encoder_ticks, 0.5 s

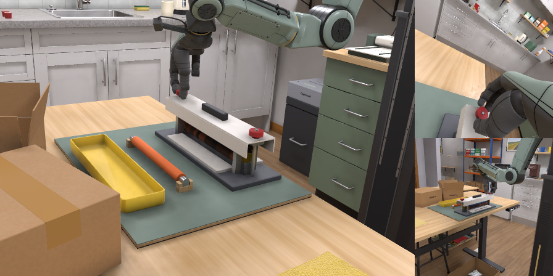R joints -15 15 92 -39 -110 90, 568 -2 130, 1 0 -100, 3 -100 0, 26, tips 19 33 149, 31 79 149, 8 77 150, -13 48 79. Torso joints 769. Base. Camera 714 1079 421, -19 -91 -36, -98 18 5
1881,2213,3095,1603,794,3074,26,19,33,149,31,79,149,8,77,150,-13,48,79,769,0,0,2048

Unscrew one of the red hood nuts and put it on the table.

1883,2213,3097,1605,794,3065,6,21,52,144,30,71,148,8,68,147,-13,48,76,769,0,0,2048
